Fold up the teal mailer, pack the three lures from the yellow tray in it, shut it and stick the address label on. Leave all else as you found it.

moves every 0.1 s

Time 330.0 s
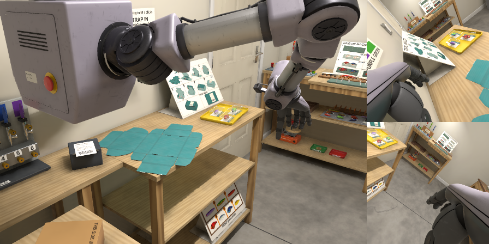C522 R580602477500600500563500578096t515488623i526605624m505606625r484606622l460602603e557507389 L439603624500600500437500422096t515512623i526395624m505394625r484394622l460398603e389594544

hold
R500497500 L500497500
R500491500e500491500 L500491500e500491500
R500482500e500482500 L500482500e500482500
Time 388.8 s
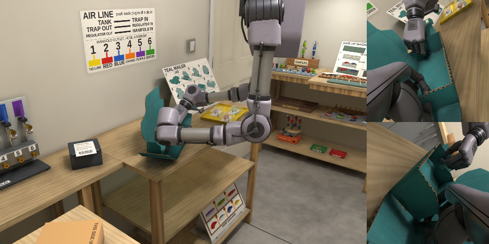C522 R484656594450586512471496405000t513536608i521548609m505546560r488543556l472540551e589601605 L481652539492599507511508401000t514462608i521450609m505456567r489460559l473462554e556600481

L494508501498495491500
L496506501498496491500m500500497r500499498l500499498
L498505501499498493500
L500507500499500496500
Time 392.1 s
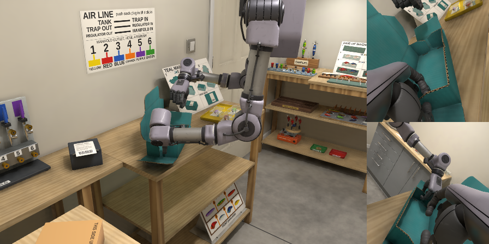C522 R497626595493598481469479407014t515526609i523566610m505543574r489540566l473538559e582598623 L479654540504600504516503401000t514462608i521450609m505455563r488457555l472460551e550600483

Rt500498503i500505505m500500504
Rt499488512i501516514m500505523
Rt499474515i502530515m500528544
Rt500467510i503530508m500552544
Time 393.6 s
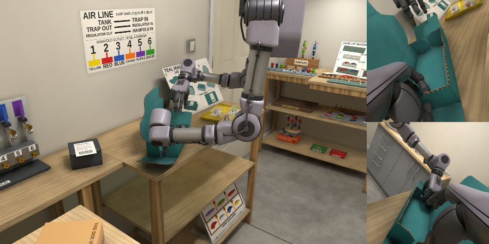C522 R498626598492597479470477408096t515489623i526601625m505604625r489540566l473538559e582598624 L479654540504600504516503401000t514462608i521450609m505455563r488457555l472460551e550600483

R507510539493502502500t500510501i499487501m500490500
R508512547491503503500t500511500i499489500m500489500
R509513552490503503500t500510500i499490500m500489500
R509514552490503503500t500510500i500495500m500489500
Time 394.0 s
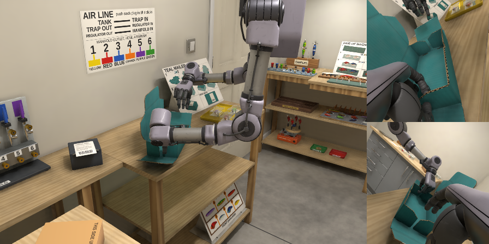C522 R501631617487593466467463413071t515502624i524587625m505590625r489540566l473538559e588592638 L479654540504600504516503401000t514462608i521450609m505455563r488457555l472460551e550600483

R508519548490502503500i500495500m500495500
R508526544490502503500t500506500m500495500
R506536530491501504500i500498500m500498500
R503541511493500503500t500514499i500493500m500492499r500500498l500500499
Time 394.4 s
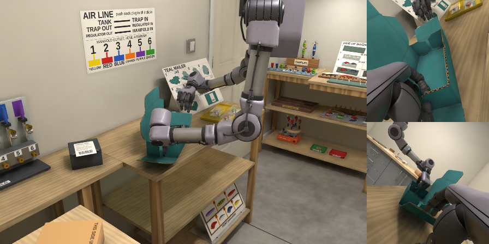C522 R504643633481586453468449420059t515510624i524583625m505585625r489540566l473538559e585589644 L479654540504600504516503401000t514462608i521450609m505455563r488457555l472460551e550600483

R498528490495497502500t500502500i500499500m500498500r500500501l500500501
R493505477499495501500r500500501l500500501
R492489474501495500500r500500501l500500501
R494484474501496499500
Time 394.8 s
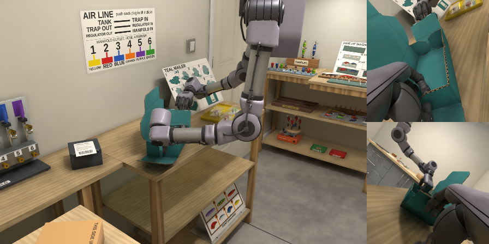C522 R501644624482585450473447420056t515512624i524582625m505582625r489540566l473538560e579592639 L479654540504600504516503401000t514462608i521450609m505455563r488457555l472460551e550600483

R494483475500497499500i500501500
R494484474500497500500
R494486473m500501500
R494488471499498500500
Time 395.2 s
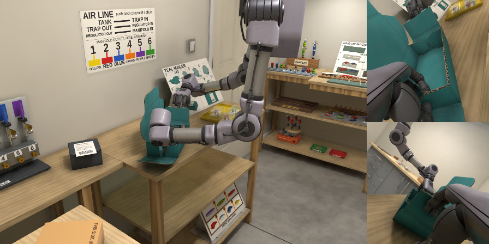C522 R498637613484585450476447418056t515511624i524583625m505582625r489540566l473538560e580594635 L479654540504600504517503401000t514462608i521450609m505455563r488457555l472460551e550600483

R494491472 L503506500
R493493471
R493496471m500502501
R493498470
